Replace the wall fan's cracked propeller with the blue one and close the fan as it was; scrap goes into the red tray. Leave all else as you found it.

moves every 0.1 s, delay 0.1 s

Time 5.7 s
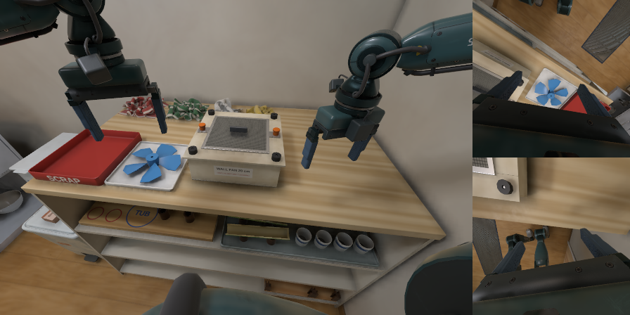C541 R553573328500600499598500522110e607496280 L449553328500600500402500479110e396515276

hold
R500497500 L500497500
R500490500e500491500 L500490500e500491500
R500482500e500482500 L500482500e500482500
R500476500e500478499 L500477500e500477500
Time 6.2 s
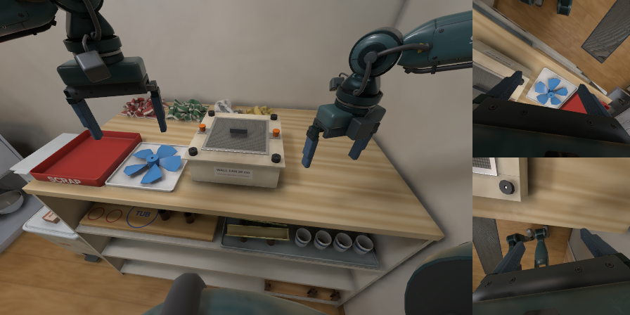C541 R553572328500600499598500522110e607496280 L449552328500600500402500479110e397515276

R500476500e500479499 L500476500e501478500
R500479500e500480500 L500478500e501480500
R500482500e500480500 L500481500e500481500
R500486500e500481502 L500487500e499483500
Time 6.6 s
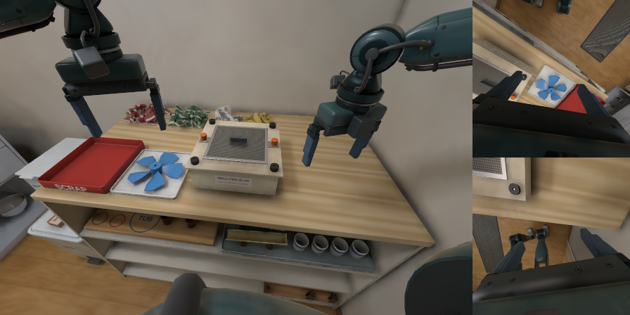C541 R553571328500600499598500522110e607496280 L449551328500600500402500479110e397514276

Re500489502 L500494500e499490500
hold
hold
hold
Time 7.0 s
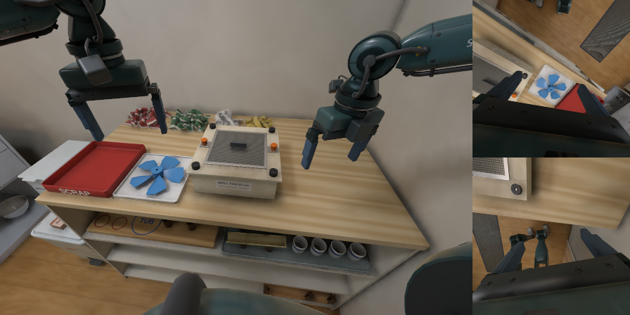C541 R553573328500600499598500522110e607496280 L449553328500600500402500479110e396515276

hold
L500500500 B500500499
B502503494
B505508485
B508514474
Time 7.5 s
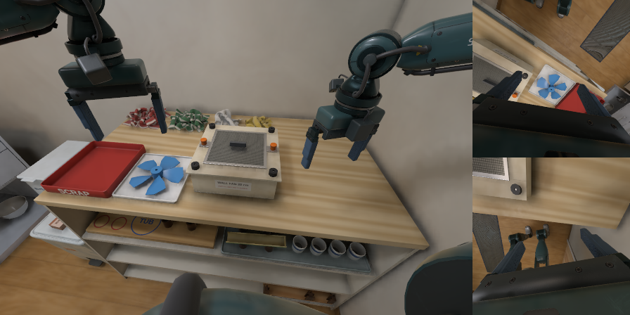C541 R553573328500600499598501522110e607496280 L449553328500600500402500479110e396515278

B511519464
B514523456
B516526448
B518529441
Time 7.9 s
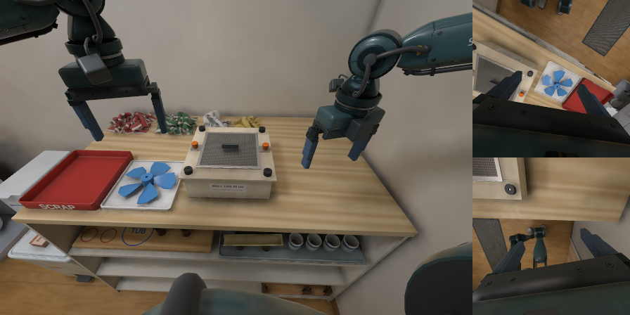C541 R553573328500600499598500522110e607496279 L449553328500600500402500479110e396515279

B520532437
B522534433
B522535431
B522535431
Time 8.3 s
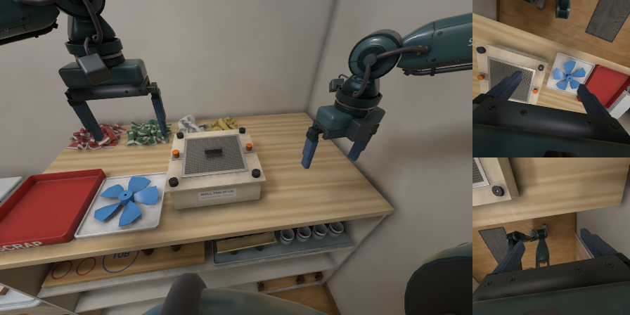C541 R553573328500600499598500522110e607496278 L449553328500600500402500479110e396515280

B522534432
B521532435
B519530440
B517527446
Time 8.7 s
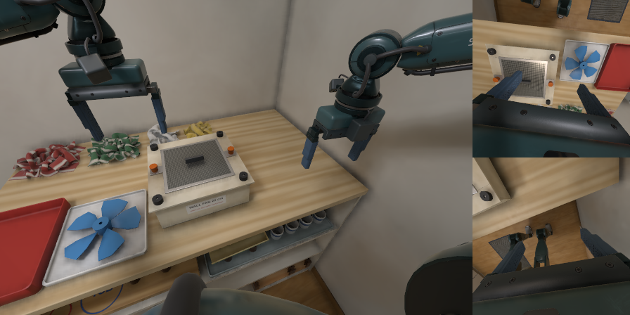C541 R553573328500600499598500522110e607496278 L449553328500600500402500479110e396515279

B515524453
B512520461
B509515470
B506510480
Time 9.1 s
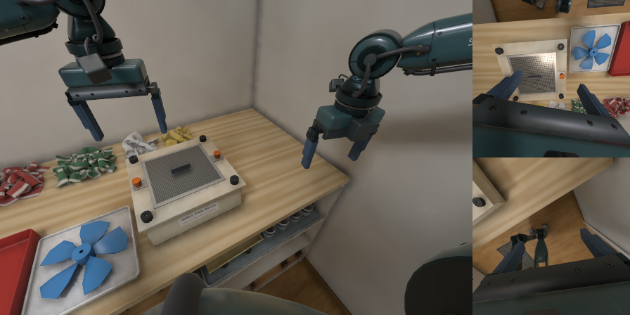C541 R554573328500600499598500522110e607496279 L449553328500600500402500479110e397515278

B503505491
hold
hold
hold
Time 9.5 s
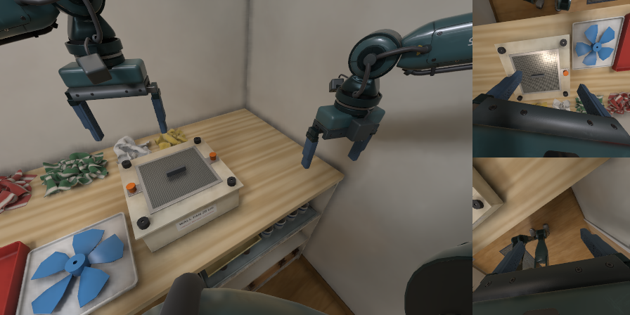C541 R553573328500600499598500522110e607496280 L449553328500600500402500479110e397515276

hold
L495505505500500500460
L489511510500501500460
L480519518500501500460
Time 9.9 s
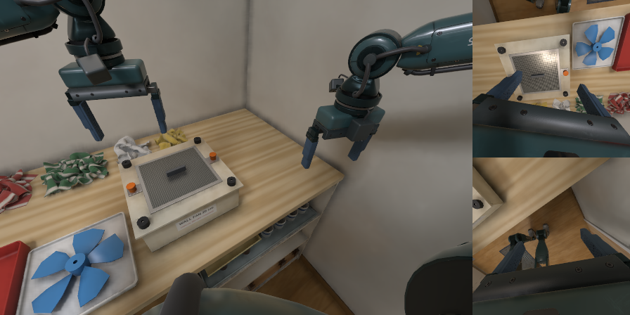C541 R553573328500600499598500522110e607496280 L448554330500600500402500479101e396516277

L472526525500502500460
L467531530500502500460
L466532532500502500463
L466533531500503501500
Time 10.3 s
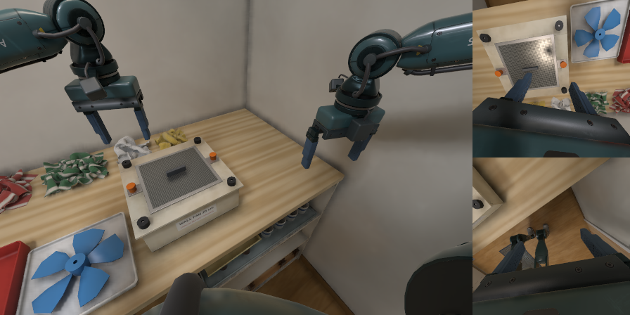C541 R553573328500600499598500522110e607496280 L436566341501600499402501481065e395524279

L467533531
L467532532501502501500
L467531531501503500500
L473527526
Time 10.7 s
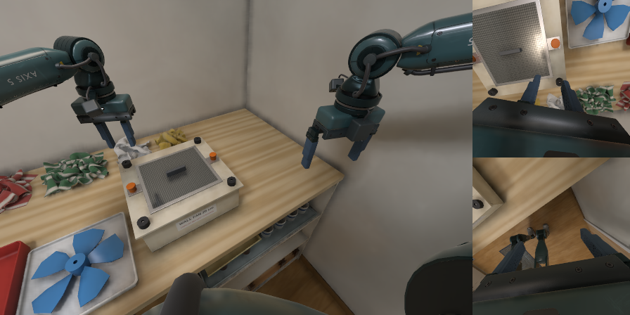C541 R553573328500600499598500522110e607496280 L421580355500600499401500485042e400532284

L480522519501501501500
L489514511501501501500
L496507505
L500502502
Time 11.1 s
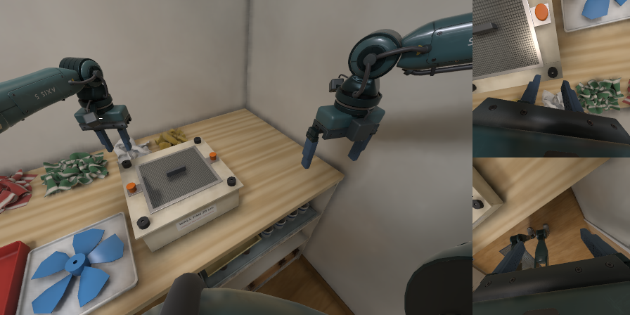C541 R553573328500600499598500522110e607496280 L413589362500600500401500487042e404536287

hold
hold
hold
hold
R501500500500502500500
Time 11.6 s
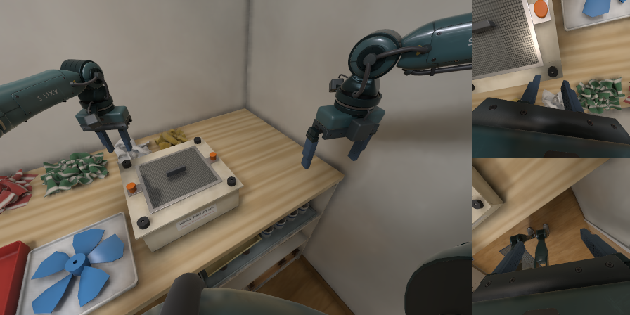C541 R553573328500600499598500522110e607496280 L414589362500600500401500487042e404536287

R504499501500505501500
R506498502501508501500
R509498503501512501500
R511498503501516502500
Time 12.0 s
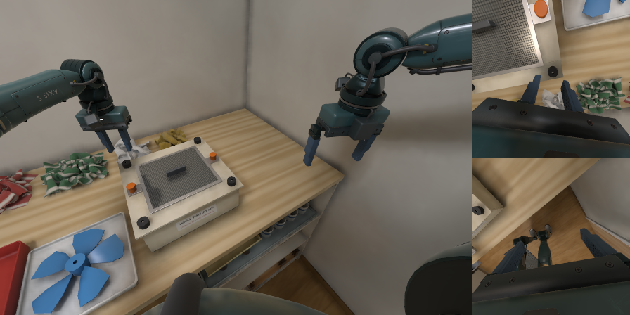C541 R556572329499600500600501509110e609497278 L414589362500600500401500487042e404536287

R513498504501519503500
R515498504501522503500e513509490
R516498504500525504500
R517499504500527505500
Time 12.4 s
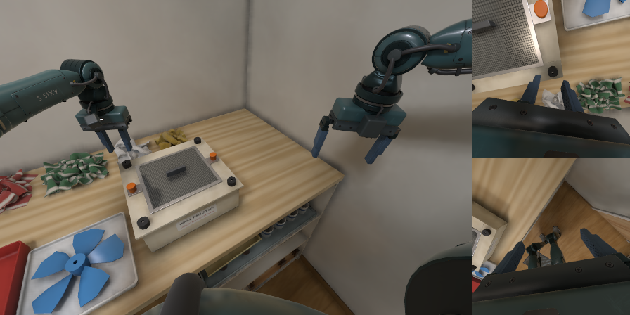C541 R562571330494600502597507476110e614501274 L414589362500600500401500487042e404536287

R518500503499529506500e514514487
R518501503498532506500e516518487
R518503503497534507500
R517505502497535508500e515520487
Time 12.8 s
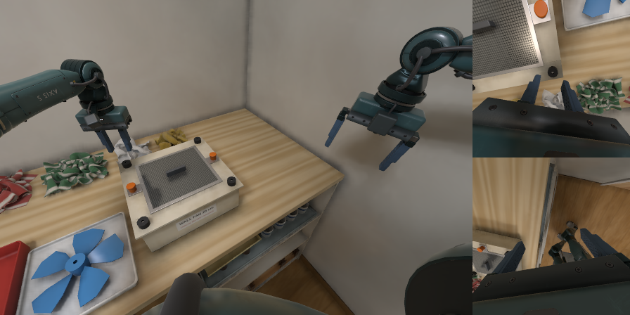C541 R570572332486599505574514434110e621508268 L414589362500600500401500487042e404536287

R515507501495536509500e515524488
R512509501493537510500e513526491
R509511502492537510500e511527493
R506513502490537510500e510528495
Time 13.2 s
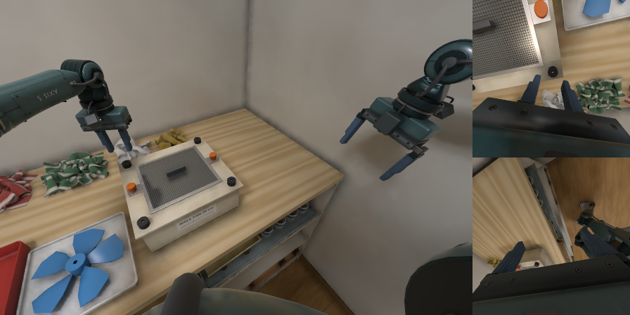C541 R575576332474596506526513404110e627519264 L414589362500600500401500487042e404536287

R502515502489537511500e508530498
R498516502487536511500e506532501
R493516503486534510500e504530503
R489516504484533510500e502530507
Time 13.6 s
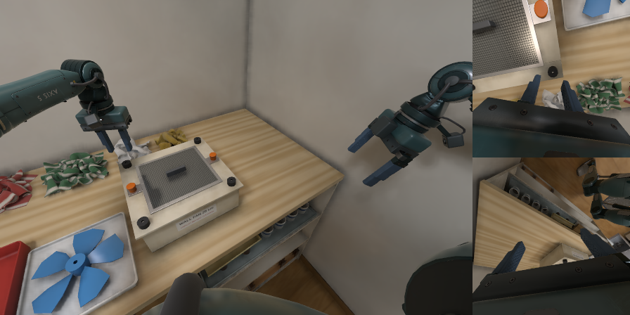C541 R574582334462592505471494404110e629532264 L413589362500600500401500487042e404536287

R485515504483532510500e499530510
R481515504482530509500e498531512
R477514504481528507500e496528515
R475512505481526506500e493524517
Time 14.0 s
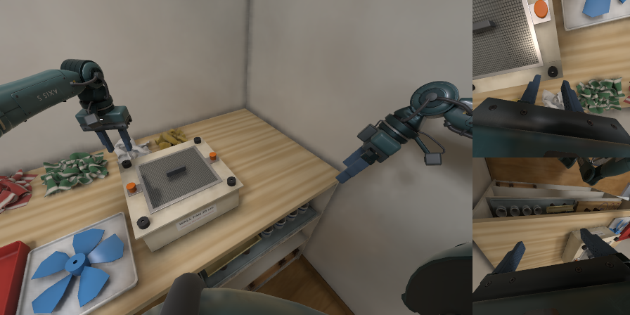C541 R566589335451587500436464432110e628546269 L414589362500600500401500487042e404536287

R473510506481525505500e491521519
R471510505481523504500e489520520
R470507504482521502500e489517519
R470505503483519501500e487514521
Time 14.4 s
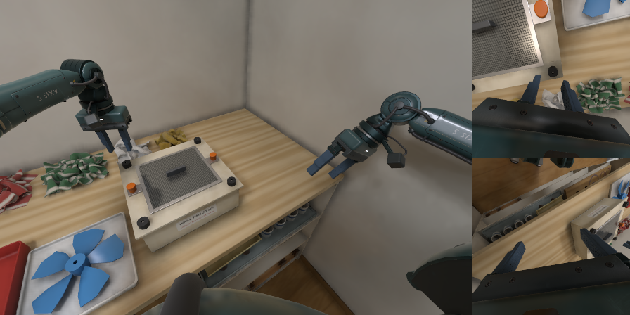C541 R554593337446584494421446471110e624554278 L414589362500600500401500487042e404536287

R471504503484517500500e486510522
R472503503484516499500e486508521
R473502502485515498500e486506520
R475501502487513497500e486504519
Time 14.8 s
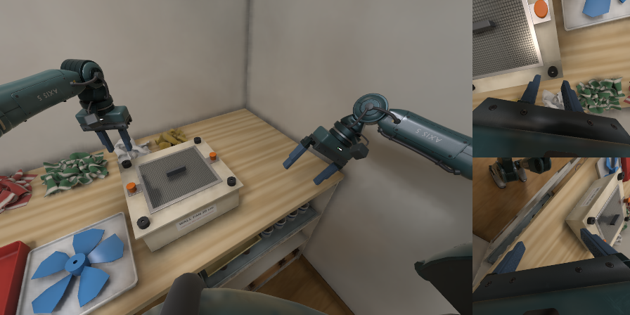C541 R541594339445582487417445504110e618558287 L414589362500600500401500487042e404535287

R477500501489512496500e487502517
R479499501490511496500e488501515
R482499500491510496500e488501514
R484500500493508496500e490499512
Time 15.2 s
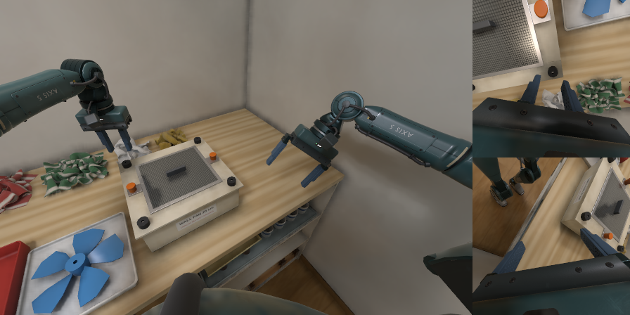C541 R532594339447583483416452526110e612559294 L414589362500600500401500487042e404535287

R487500500494507497500e492497510
R489499500495506497500
R492499500496504498500
R495500500498503498500
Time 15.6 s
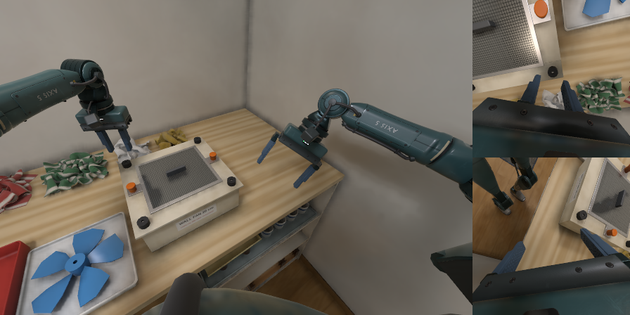C541 R527594339450584481417459537110e609558298 L414589362500600500401500487042e404535287

R497499500
hold
hold
hold
R496500500498504497460
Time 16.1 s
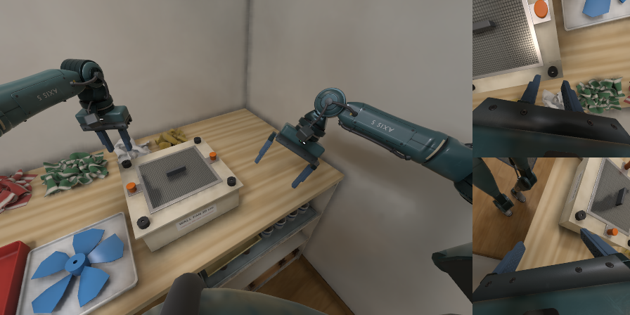C541 R526594339450585481417460539110e608558299 L414589362500600500401500487042e404535287

R491499501496509494460
R484497502495515489460
R479495502494521485460
R476494502495526483460
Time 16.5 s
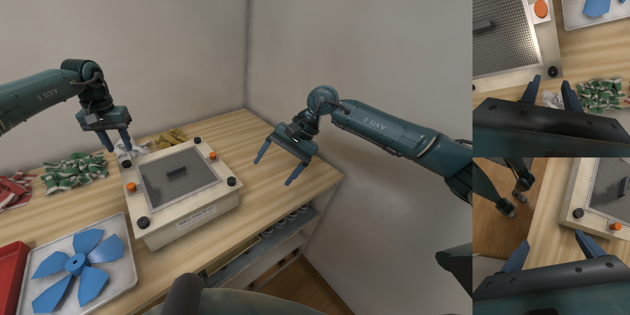C541 R521593340458589483421473555081e601557305 L414589362500600500401500487042e404535287

R475494502495528482465
R474494502496529483500
R474494502498530483500
R475493502500530484500
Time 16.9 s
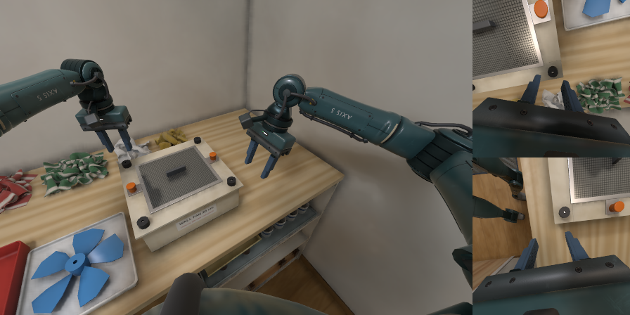C541 R510590341478597491447496584045e587552315 L414589362500600500401500487042e404535287

R475493502501529485500
R479496502502525488500
R484499502502519491500
R492501501502511495500
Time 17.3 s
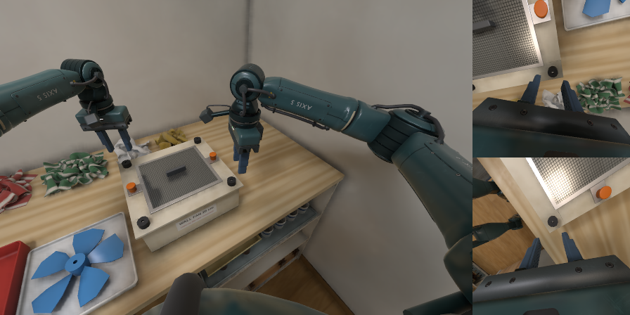C541 R501588341497600498483501599042e571548320 L414589362500600500401500487042e404535287

R497502500501505498500
hold
hold
hold
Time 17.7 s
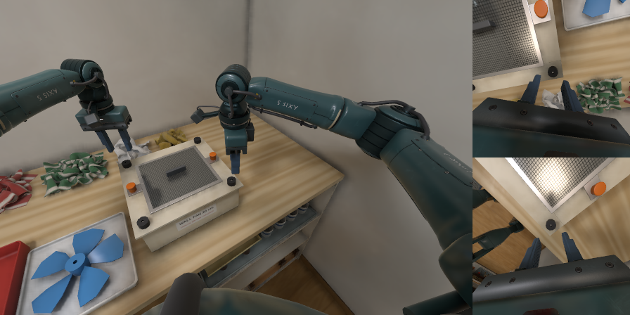C541 R499588342500600500491500600042e570548321 L414589362500600500401500487042e404535287

R499506500 L499505500
R497513500 L499511500
R495521501 L498519499
R495527501 L497525499
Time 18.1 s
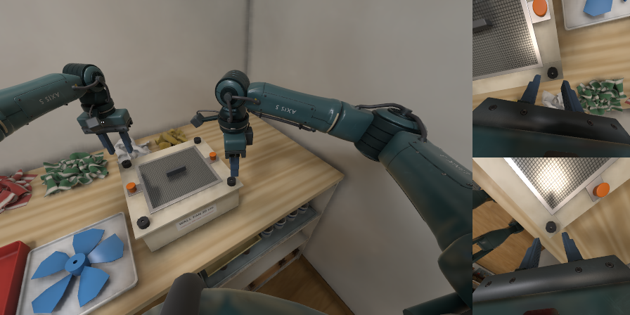C541 R498594342500600499491501600042e569550321 L413593362500600500401500487042e403538287

R496527500 L498524500
R498522500 L499519500
R499515500 L500512500
R500509500500500500460 L500508500500500500460
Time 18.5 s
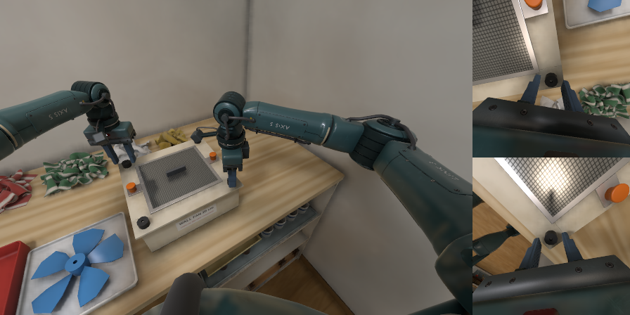C541 R497603342500600499491501600042e568555320 L412602362500600500401500487042e403542287

R500504500500500500460 L500504500500500500460
R500501500500500500461 L500501500500500500460
hold
hold
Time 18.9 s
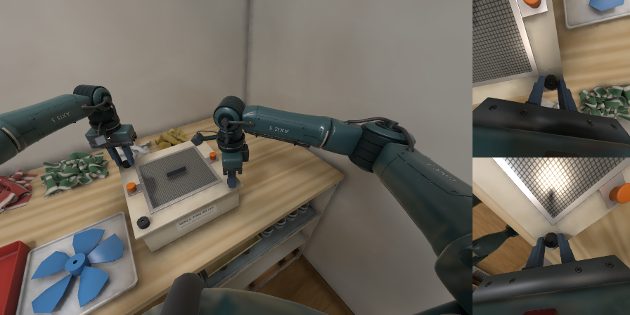C541 R497604342500600499491501600026e568555320 L412603362500600500401500487026e403542287

hold
R500500501501496500500 L500500500500496500500
R500499501501476500500 L500499500500476500500
R500499501501454500500 L500499500500454500500
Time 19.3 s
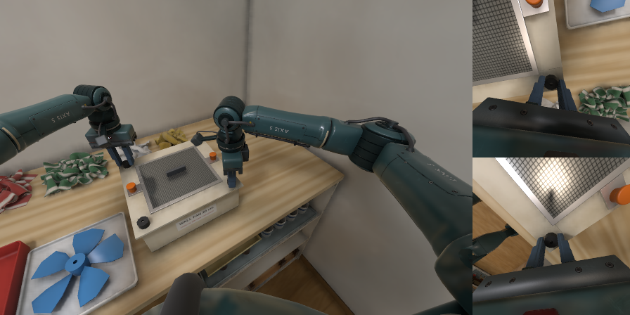C541 R497604342500600500476500597026e568555320 L412603362500600500404500473026e404542287

R501499501500444500500 L500499500500444500500
R500499501500442500500 L500499500501442500500
R500499501501442500500e501497500 L500499500501442501500e500495500
R500499501501443500500e501492501 L499499500500442500500
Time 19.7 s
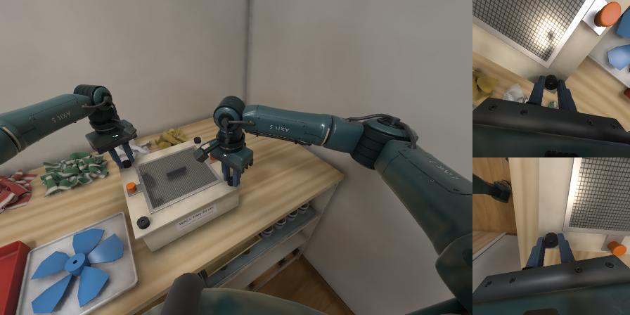C541 R497605342500600499411500545026e569554320 L413603362500600500458500409025e404542287

R500499501501443500500 L499499500500442500500
R500499501501442500500 L499499499500442500500
R500499501501442501500 L499499499501442501500
R500499501501442501500 L499499499501442501500
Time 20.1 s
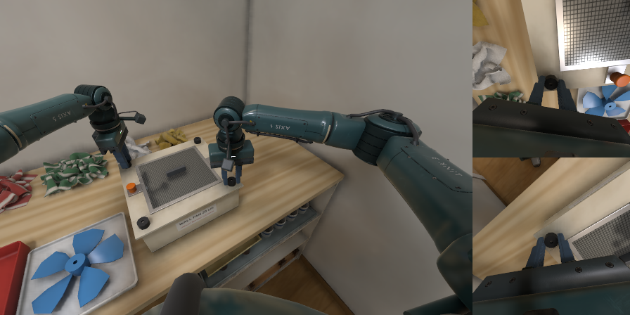C541 R497605341500600499408500461026e569551320 L413603362500600500542500409025e404541287

R500499501501442501500 L499499498500443500500
R500499501501443500500 L499499498500443500500
R500499501501443500500 L500499498500442501500
R500499501501442500500 L500499498500442501500
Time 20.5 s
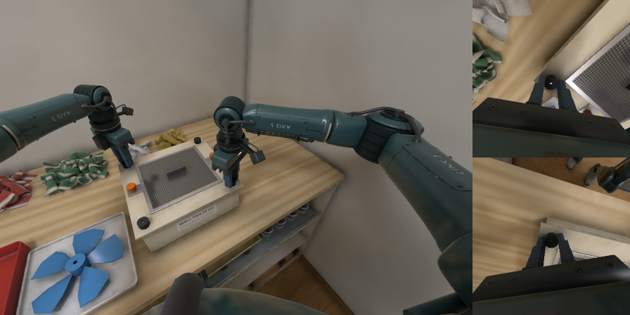C541 R497605341500600499470499405026e569550320 L413603362500600500596500474025e404541287

R500499501501442500500 L500499497500442500500
R500499501501442500500 L500499497500442500500
R500499501501442501500e501498500 L501499497499443500500e501495501
R500499501501442501500 L501499497499443500500
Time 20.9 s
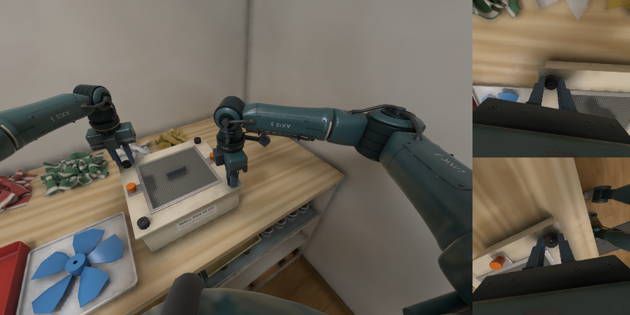C541 R497605342500600499554499416026e569549320 L412603362500600501582500557025e404540287

R500499501501443500500 L501499498499443500500
R500499501501443500500 L502499498500442500500
R500499500501442500500 L502499498500442500500
R500499500501442501500 L502499498500442499500
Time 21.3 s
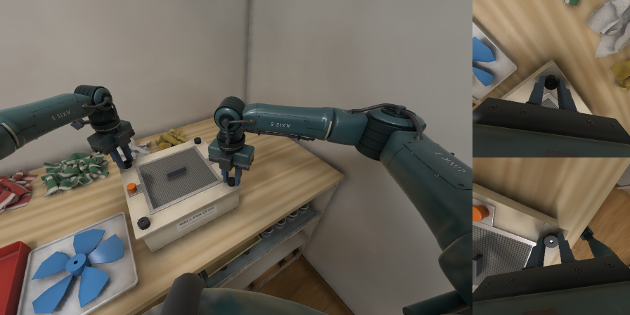C541 R497605342500600499599500486026e569548321 L412603362499600500510500600025e405540287

R500499500501442501500 L502499499500443499500
R500499500501442500500 L502499499501443500500
R500499500501442500500 L502499499501442500500
R500499500500446500500 L502499499501446500500
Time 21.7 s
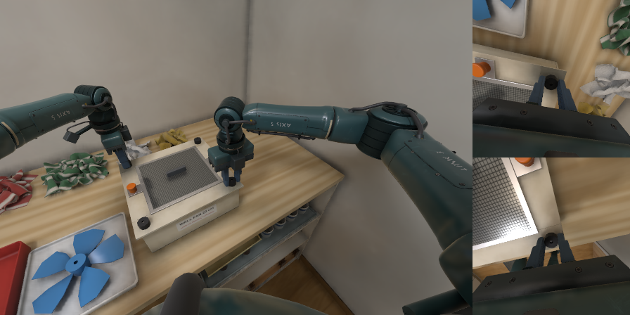C541 R497605342500600500574500567026e569547321 L412603362500600500430500571025e404539287

R500499500500467500500 L502499500501467500500
R500499501500488500500 L501499500500488500500
hold
hold
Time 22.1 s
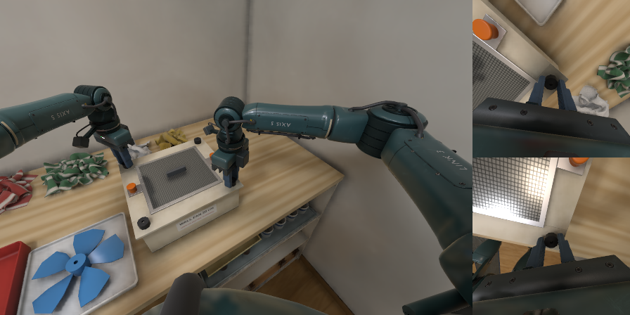C541 R497605342500600499551501586026e569547321 L412603362500600500412500547025e404539287

R500499500500501500510 L501499500500501500511
hold
hold
R500500500500500500500
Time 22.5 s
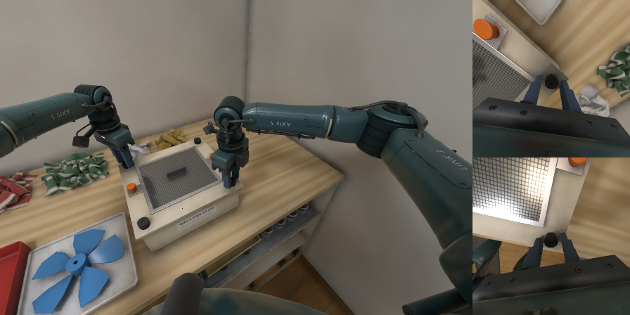C541 R497605342500600500551501586036e569547321 L412603362500600500412500548036e404539287

R500500500500504500500 L500501500500504500500
R500500500500525500500 L500501500500525500500
R500500500500547500500 L500500500500547500500
R500501500500557500500 L499500500499557500500
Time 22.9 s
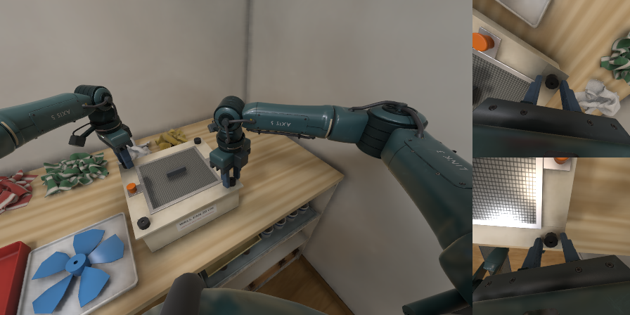C541 R497604342500600500578500562036e569548321 L413603362500600500435500576036e404540287

R500501500500559500500 L499500500499559500500
R500500500500559501500e501500500 L500500500500559500500
R500500500500559501500 L500500500500559500500
R500500499499559500500 L499500500500559500500
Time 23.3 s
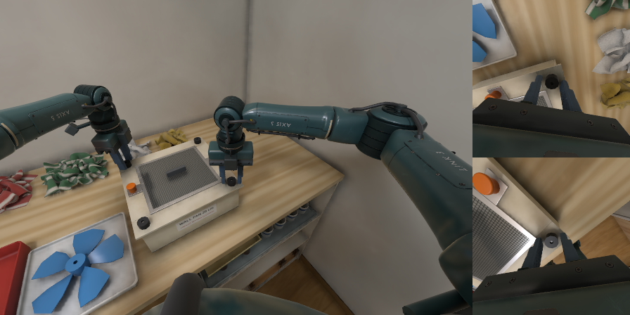C541 R497604342499600500598501478036e569548321 L412603362500600500518500598036e404540287

R500500499499559500500 L500500500499559500500
R500500500500559500500 L500500500499559500500
R500500500500560500500 L500500500499560500500
R500500500500560500500e499502500 L500500500500560500500e500498500
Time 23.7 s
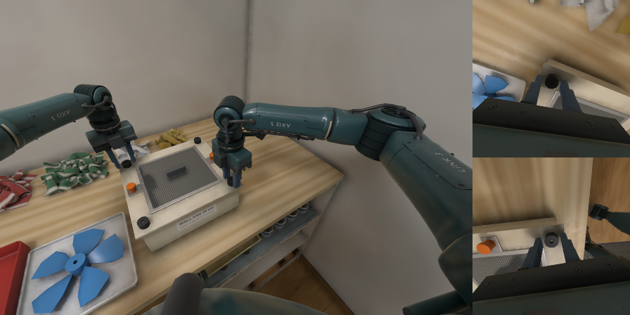C541 R497604342500600500544500410036e569549321 L412603362500600500588501547036e404541287

R500500500500559500500 L500500500500559499500
R500500500500559501500 L500499500499559499500
R500500500500559501500 L500500500499559500500
R500500500499559500500 L500500500500559500500
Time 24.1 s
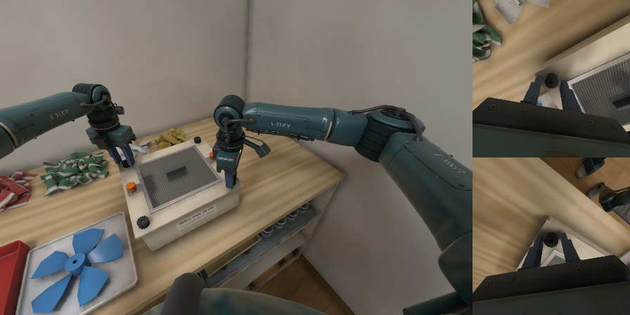C541 R497604342499600500458500409036e569550321 L412602362500600500592500461036e404540287

R500500500499559500500 L500500500500559500500
R500500500500559500500 L500500500500559500500
R500500500500560500500e500499500 L500500500499559500500
R500500500500560500500 L500500500499560500500
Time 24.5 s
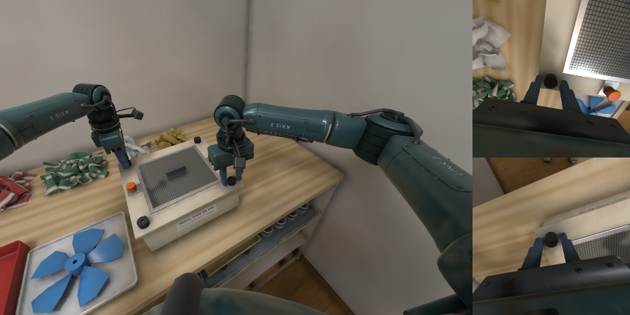C541 R497604342500600500403499476036e569551320 L412602362500600500528500404036e404541287

R500500500500559500500 L500500500499560500500
R500500500499559500500 L500501500499559500500
R500500500499555500464 L500500500500555499464
R500500500500534500500 L500500500500534499500
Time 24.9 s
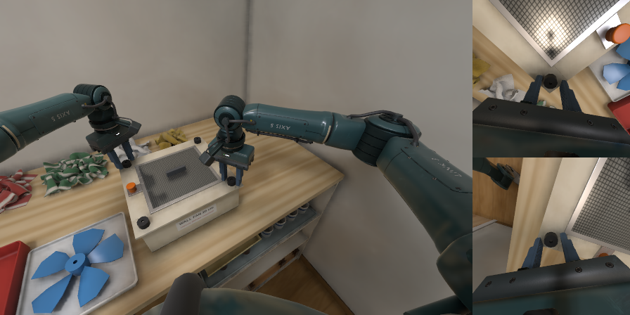C541 R497604342500600499419500559034e569552320 L412602362500600500444500417036e404542287

R500500500500512500500 L500500500500512500500
hold
R500499500500496500500 L500500499499496501500
R500499500501475500500 L500500499500475500500
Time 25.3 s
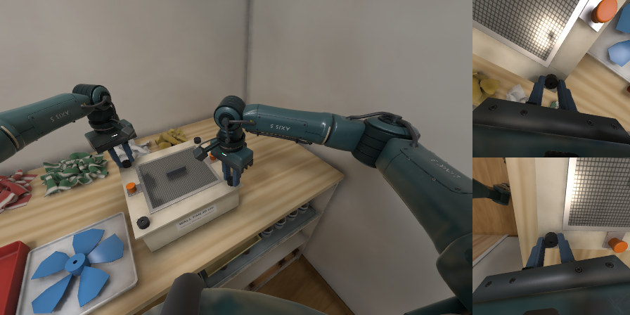C541 R497604342500600499424500566026e569553320 L412602362500600500437500422026e404542287

R500499500501453500500 L500500499500453500500
R500499500501443500500 L499500499500442500500
R500499500500441500500 L499500499500440500500
R500499500500441500500 L499500499500440500500
